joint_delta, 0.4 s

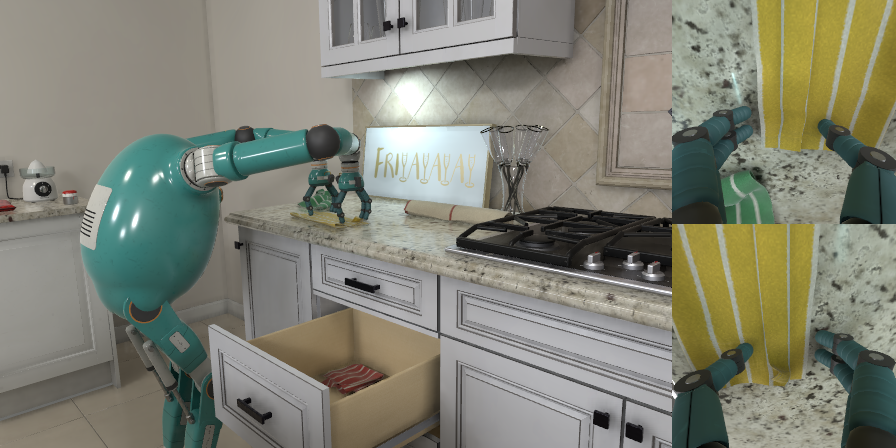R joints 104 81 -78 102 -81 84 -133, 509 -301 932, 3 0 -100, 100 -4 3, 69, tips 0 -44 145, 12 42 147, -12 43 147. L joints 123 19 -86 62 -77 83 -118, 527 -105 931, 3 -2 -100, -99 11 -3, 73, tips 0 47 145, 12 -44 146, -12 -43 146. Torso joints 422. Base. Camera -569 -1666 1242, 58 79 -19, 80 -60 -3

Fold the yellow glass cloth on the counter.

R498493500486495498493496t500505501i500500500m500500500 L499491499475497500484493t500493501i500500500m500500500 B500500500
